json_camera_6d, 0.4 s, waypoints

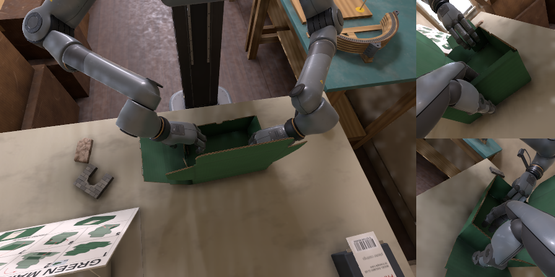R -70 15 737, -1 46 89, 98 -15 9, 51, tips 17 13 123, 27 80 124, 6 81 124, -16 81 121. L 166 33 769, -7 47 88, 98 -13 15, 17, tips 17 -31 127, 25 -65 126, 6 -65 127, -14 -63 121. Base. Camera 1520, 1 -46 -89
{"right": {"position": [-0.070, 0.015, 0.737], "rotation": [-0.177, -0.874, 0.453, 0.984, -0.151, 0.093], "gripper": 0.051, "thumb": [0.017, 0.013, 0.123], "index": [0.027, 0.080, 0.124], "middle": [0.006, 0.081, 0.124], "ring": [-0.016, 0.081, 0.121]}, "left": {"position": [0.166, 0.033, 0.769], "rotation": [-0.181, -0.872, 0.455, 0.981, -0.126, 0.149], "gripper": 0.017, "thumb": [0.017, -0.031, 0.127], "index": [0.025, -0.065, 0.126], "middle": [0.006, -0.065, 0.127], "ring": [-0.014, -0.063, 0.121]}, "base": [0.000, 0.000, 0.000]}

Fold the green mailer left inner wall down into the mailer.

{"right": {"position": [-0.067, -0.007, 0.702], "rotation": [-0.180, -0.873, 0.453, 0.984, -0.154, 0.094], "gripper": 0.052, "thumb": [0.016, 0.012, 0.123], "index": [0.027, 0.081, 0.124], "middle": [0.006, 0.080, 0.124], "ring": [-0.016, 0.081, 0.121]}, "left": {"position": [0.166, 0.034, 0.770], "rotation": [-0.183, -0.872, 0.455, 0.980, -0.127, 0.152], "gripper": 0.002, "thumb": [0.019, -0.046, 0.124], "index": [0.024, -0.060, 0.124], "middle": [0.006, -0.059, 0.124], "ring": [-0.013, -0.059, 0.119]}, "base": [0.000, 0.000, 0.000]}
